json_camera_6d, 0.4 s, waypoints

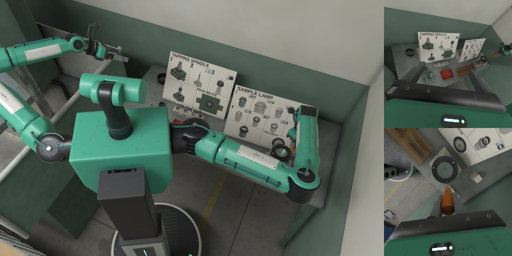R 480 73 1422, 3 62 79, 84 -44 32, 25. L -328 -335 1406, 76 9 64, 53 49 -69, 110. Base. Camera 2283, -1 -59 -81
{"right": {"position": [0.480, 0.073, 1.422], "rotation": [-0.546, -0.649, 0.530, 0.837, -0.444, 0.319], "gripper": 0.025}, "left": {"position": [-0.328, -0.335, 1.406], "rotation": [0.379, -0.867, -0.324, 0.530, 0.490, -0.692], "gripper": 0.110}, "base": [0.000, 0.000, 0.000]}

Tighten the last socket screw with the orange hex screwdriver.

{"right": {"position": [0.480, 0.073, 1.422], "rotation": [-0.993, -0.062, 0.098, 0.108, -0.798, 0.593], "gripper": 0.000}, "left": {"position": [-0.329, -0.335, 1.405], "rotation": [0.378, -0.867, -0.325, 0.529, 0.490, -0.692], "gripper": 0.110}, "base": [0.000, 0.000, 0.000]}
